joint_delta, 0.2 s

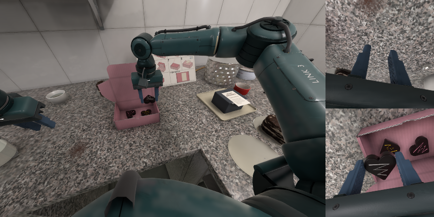R joints 111 21 -104 87 106 -84 66, 494 -65 125, 6 -1 -100, 4 100 -1, 52. L joints 106 72 -91 125 86 -87 53, 424 290 140, 34 0 -94, 0 100 0, 31. Torso joints 358. Base. Head -15 42. Camera 110 -22 413, 72 -19 -67, -26 -97 0

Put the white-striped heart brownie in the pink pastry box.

R482424502444500511500499 L500499500500501500500500 B500500500 E499500
